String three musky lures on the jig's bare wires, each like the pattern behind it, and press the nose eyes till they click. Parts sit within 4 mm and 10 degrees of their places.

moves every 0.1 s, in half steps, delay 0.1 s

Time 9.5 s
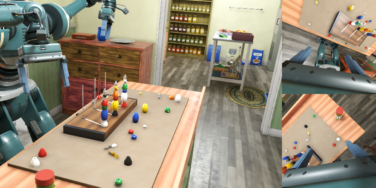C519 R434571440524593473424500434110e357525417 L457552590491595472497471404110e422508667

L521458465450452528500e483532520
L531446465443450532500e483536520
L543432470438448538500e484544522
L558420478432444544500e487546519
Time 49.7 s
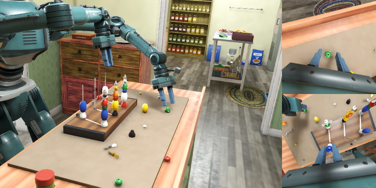C519 R467577546523596487454499411020e433521482 L537619544527591470426500433044e469539606

R495516506
hold
R500500500
hold
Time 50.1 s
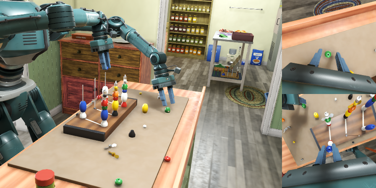C519 R465580549523596488454500411020e433522483 L537619544527591470426500433044e469539606

hold
R500504500
R500508500
R499508498
R499508498
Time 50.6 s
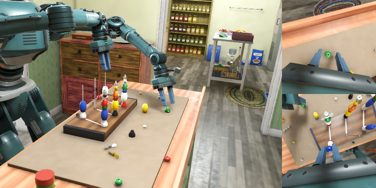C519 R465581549523596488454500411020e433523483 L537619544527591470426500433044e469539606

R500510500
R500510500
R500510500
R500508500
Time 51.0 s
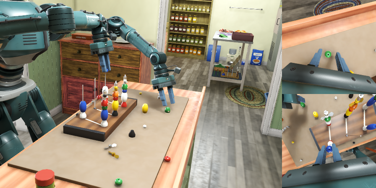C519 R465583548523596488454500411020e433524483 L537619544527591470426500433044e469539606

hold
R500502500
hold
hold
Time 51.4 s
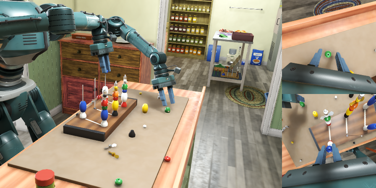C519 R465584548523596488454500411020e434524483 L537619544527591470426500433044e469539606

R500512500 L500508500
R500526500 L500518500
R500542500 L500526500
R498550501 L500528500
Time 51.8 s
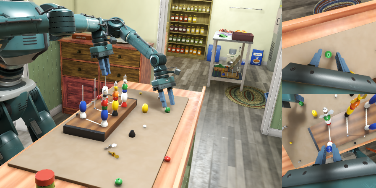C519 R465589548523597488454500411020e434527483 L537622544527591470426500433044e469541605

R500550500 L500524500
R500542500 L498518499
R500530500 L500512500
R500518500 L500508500
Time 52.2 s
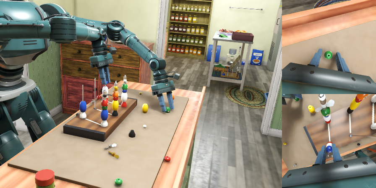C519 R465598548523597488454500411020e435532484 L536626544527591470426500433044e469543604

R500508500 L500504500
hold
hold
R500500500502500499518 L500500500500500500460
L500500500500500500460
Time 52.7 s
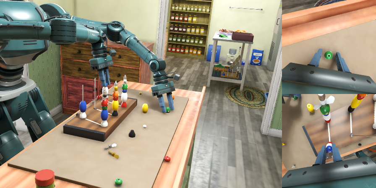C519 R465600548523596488454500411020e435533484 L536627544527591470426500433044e469544604

R500500500500500500500 L500500500500500500460
L500500500500500500467
hold
hold
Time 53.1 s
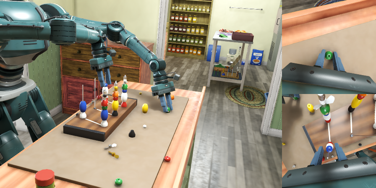C519 R465600549523596488454500411038e435533483 L536627544527591470426500433025e469544604

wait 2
R501478498500496500500
R505454494498492499505e496466495
R518430482497484497500
R530418468498472494500 L499496502
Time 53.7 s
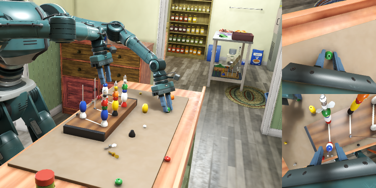C519 R465595548524596488457500410043e434530483 L536627544527591470426500433024e469544604

R542426452498466494500 L496480501500498500500e500472506
R548444444498464492500 L487458500500494500500e502452514
R549460441498464492500 L468436497500486500500e500440534
R544474439500464492500 L447422497501478502500e492432550
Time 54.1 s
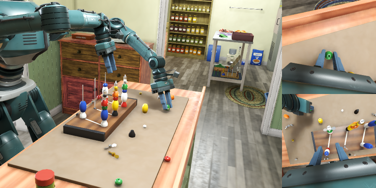C519 R474579538531595493479500402043e431522472 L535622544528591470427500432024e469539606

R540484438500464492500 L433416499501472502500e490434549
R537492436500464492500 L427420499500468500500e486436542
R535498437500464492500 L425424500500466500500
R533504436502464491500 L425426500501464502500
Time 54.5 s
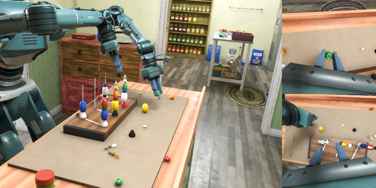C519 R483575525537593502506500400043e426523458 L522605544534591477442501418024e467524616

R531508436502464491500 L423430502501462502500
R529510437502464491500 L421434503501462502500
R527512437502464493500 L420436505501462502500e478442496
R526514436502464493500 L418438506502462501500e475440493
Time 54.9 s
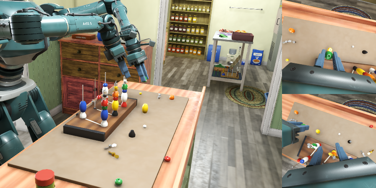C519 R489577511541590514533500406043e419528446 L506589545540591487467501406024e462511619

R526518436504464493500 L411444508502464501500e474444491
R526524436504462493500 L403454511501464502500e476450490
R525532438504462493500 L397472512501466502500e479458487
R523540439504464493500 L396492515501472502500e482466482
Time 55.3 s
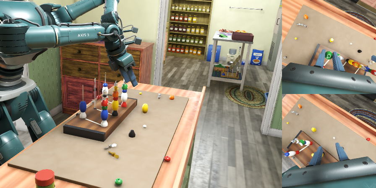C519 R495581497539588528558500418043e413535438 L487576547542591498494501400024e457498618

R519554444505464494500 L408510515501480502500
R513568452506464494500 L426522512502486501500
R503586470506464494500 L454528508502492501500
R497596484505466494500 L478528503
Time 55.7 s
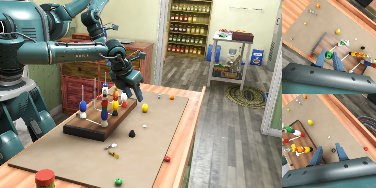C519 R499592484533585542578500437043e410545437 L467577550543590506510502401024e454493614

R496592495503474497500e508546519 L492518500
R495578497503484497500e507536515
R498556499501492498500 L498500501
R498536499
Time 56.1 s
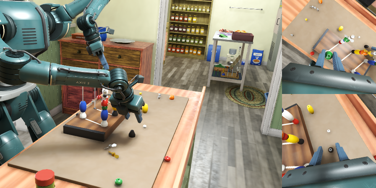C519 R498612482526582551589500454043e411556440 L464581551542590507511502401024e455494612

R500518500
hold
hold
hold
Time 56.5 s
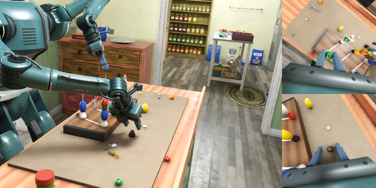C519 R498617482526582551589500455043e411559441 L464581551542591506511502401024e455494612

L500502500498500501500
L501508498
L501512498
L499512498
L499510498
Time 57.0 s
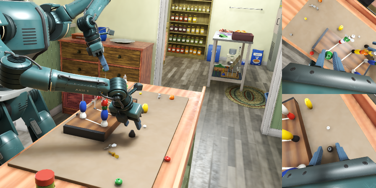C519 R498617482526582551589500454043e411558441 L464582550542591506511501401024e456495612

L500510500
L500508500
L500504500
hold
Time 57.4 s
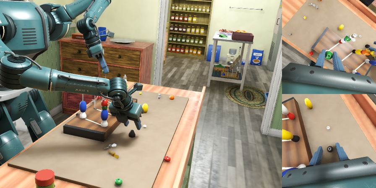C519 R498617482526582551589500454043e411558441 L464584550542591506511501401024e456496611

hold
R500508500 L500516500
R501518502 L500532500e508510485
R501526502 L500542500
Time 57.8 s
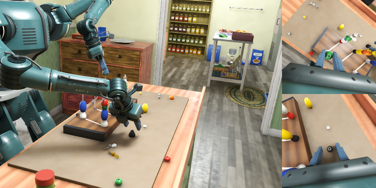C519 R498618482526582551589500455043e411559441 L464587550542591506511501401024e457497610

R500528500 L500544500
R498524501 L500536500
R500520500 L500522500500500500519
R500512500 L500510500
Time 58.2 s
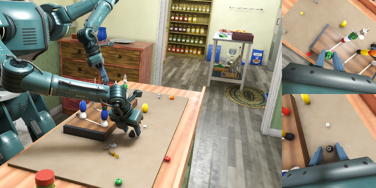C519 R498624482526582551589500455043e411562443 L464595550542591506511501401024e460501606

R500508500 L500504500
hold
hold
R500500500500500500460
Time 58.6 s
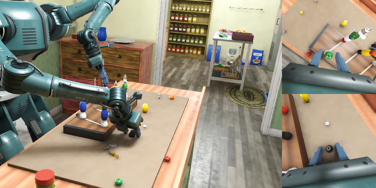C519 R498625482526582551589500455043e412563443 L464596550542591506511501401043e460502606

R500500500500500500460
R500500500500500500462
hold
hold
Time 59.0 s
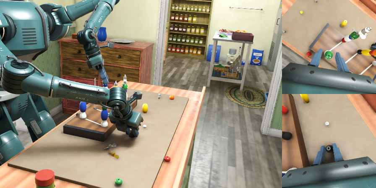C519 R498625482526582551589500455025e412563443 L464596550542591506511501401043e460502606

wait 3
R499480498 L502480499498504499500
R499458496 L506458498498510499500
R498430492500504500500 L518440499499520498500e476466539
R497410489500510500500 L530432495501530496500
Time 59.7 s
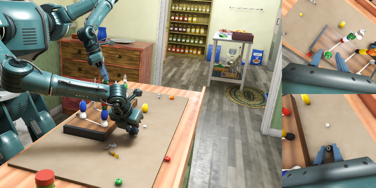C519 R498621482526582551589500454024e411561442 L465592550542591503507500400043e459500609

R493402485500516500500e478446463 L542436494501534496500
R490404486500522500500e476444463 L546450492501536496500
R479408500500528500500 L550464493501536496500
R466416519500530500500 L552472493498536494500
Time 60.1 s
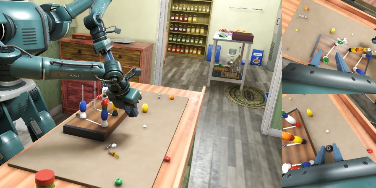C519 R497600479533582547583499444024e406550434 L473578549544589493483501401043e454495620

R454428535502532501500 L553482494499534496500
R449440547502532501500 L553492496499534496500
R444452557501532502500 L553502496499536496500e502524529
R442460564500534500500 L551510497498536494500e505526524
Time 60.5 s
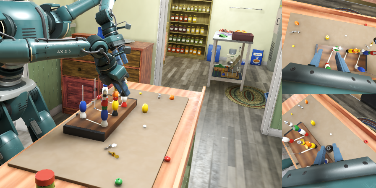C519 R487584486543582538567499426024e399541427 L484574547543588481458501409043e454499628

R441468566500534500500 L547520496496536495500e508530520
R439472567502534501500 L546526492497536497500
R440478570502532501500 L541534492497536497500
R440480572501530502500 L537538491496536495500
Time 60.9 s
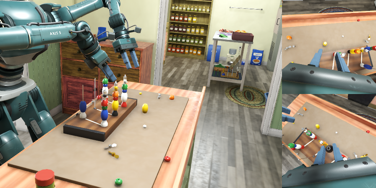C519 R474576500552581526546499411024e399534427 L495578546538587468435500424043e455506633

R443488574501526502500e553476543 L533542490496536495500
R445498575501524502500e559480549 L528546487497536497500
R455514566502518499500e556492554 L525552486497534497500
R466524554502512499500e545500545 L524558484497536497500
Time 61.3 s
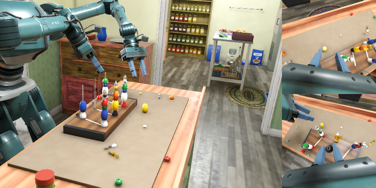C519 R462574516556582515528499404024e409530436 L502588543529585456417500445043e459515633

R481528533 L524562482497536497500
R492526515 L523568485495534497500
R497516505 L519568486498530499500
R498506501 L515566489498522499500e512552478
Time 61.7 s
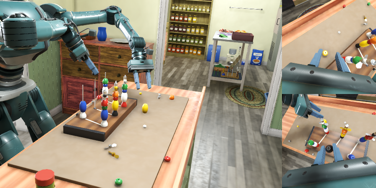C519 R457579524557581513522500403024e416531443 L507601540517583447405499468043e463529631

L508550493498512499500
L503534497499504498500
L502516499
hold
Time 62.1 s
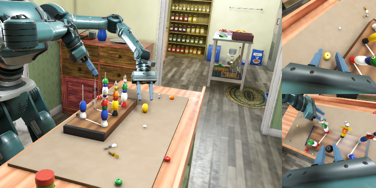C519 R457580524556581513523500403024e416532443 L509613538511582444402499479043e465538627

hold
R500500500
R500504500
R500508500
R500508500
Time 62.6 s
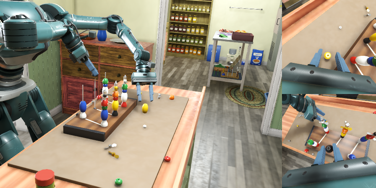C519 R457580524556581513523500403024e416532443 L509613538512582444402500479043e465538627

R500508500
R500510500
R500510500
R500508500
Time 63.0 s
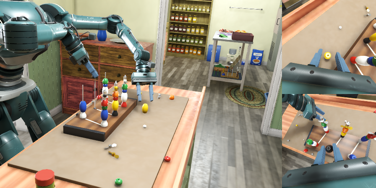C519 R457582524556581513523500403024e416533443 L509613538512582444402500479043e465538627

R500508500
hold
hold
hold
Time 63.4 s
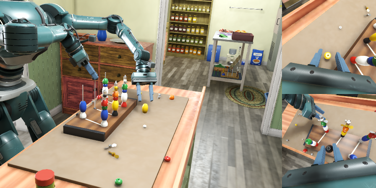C519 R457584524556581513523500403024e416534443 L509613538512582444402500479043e465538627

R500514500 L500512500
R500530500 L500524500
R500546500 L500532500
R500558500 L500534500
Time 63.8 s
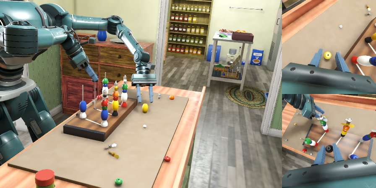C519 R457588524556582513523500403024e417538443 L509617538512582444402499479043e465540626

R500564500 L500532500
R500564500e500536506 L500526500
R500564500e500534506 L500516500
R500562500e500532506 L500510500500500500460
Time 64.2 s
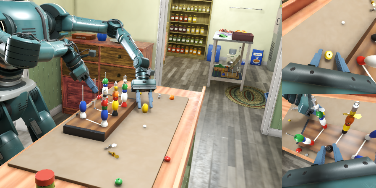C519 R457600524556582513523500403024e417545443 L509623538512582444402499479043e465543625

R500556500 L500504500500500500460
R500546500 L500500500500500500463
R498532501
R500520500500500500519
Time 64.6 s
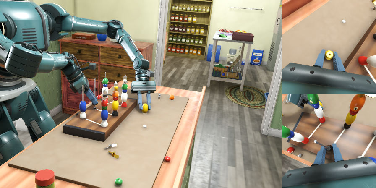C519 R457613524556582513523500403024e416552444 L509624538512582444402499479026e465544625

R500510500
hold
hold
hold
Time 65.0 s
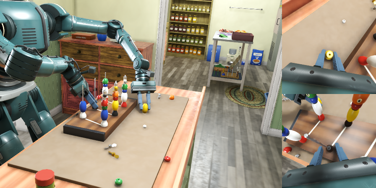C519 R457615524556581513523500403044e416554445 L509624538512582444402499479025e465544625

hold
R500480500 L499480502500498500500
R500458500 L494456506500496500500
R499430498e505454494 L484430515500490500500e492438530
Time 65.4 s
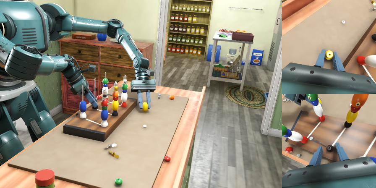C519 R457612524556581513523500403043e416553444 L509621538512582444403499478025e465543626

R496410495498500501500e503438491 L473412523500484500500e484418538
R493400492497500505500e499432490 L466404527500480500500
R490402488498500509500e492434488 L461408529500478500500e484456524
R483412472497500511500e478436477 L456410526501476502500e466454552
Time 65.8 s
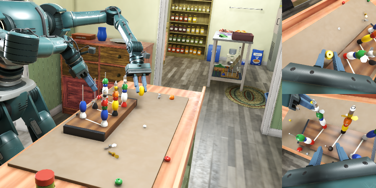C519 R456593523555583512523500403043e416541442 L503602544520582447406500465025e462527633

R478424454496500514500 L450410521500472500500e465452544
R479442431496500516500 L444414507500472500500e471452528
R484462413497500518500 L437422492501472502500e481452506
R489480403497500518500 L431436473501472502500
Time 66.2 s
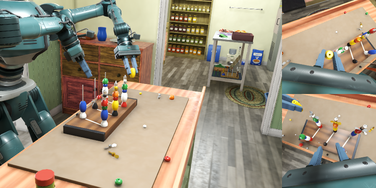C519 R451578511546588510523500403043e408529435 L492583547531582452415501447025e455517643

R495488399496500516500 L426448456500472500500
R494496397496500514500 L423464446500472500500
R494500397497500511500 L422476442501474502500
R495500399498500507500 L419490441499478502500e515458406
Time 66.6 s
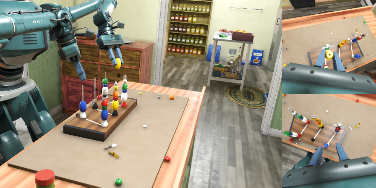C519 R450575489535593509523500403043e390529423 L476572538541582460428502430025e455507634

R495498399 L418504443498480501500e512464396
R493498400 L429516451498486501500e508478402
R491496400 L444526459500490500500e510494415
R489494403 L465528475e508506443
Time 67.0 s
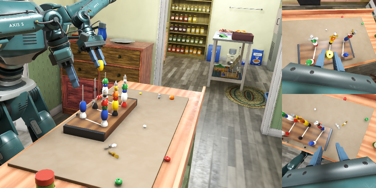C519 R448575466533594508523500403043e373532417 L459574526546582465438501422025e458499613

R487492403 L484526488e508510470
R485490415 L495516497499500502500
R485490429
R489494449
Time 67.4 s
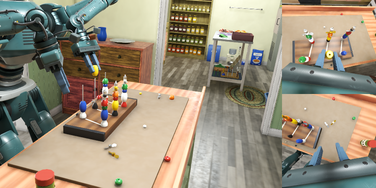C519 R445573447533594508523500403043e359534416 L456578524546582465439501421025e460501605

R495496468
R497498484
hold
hold
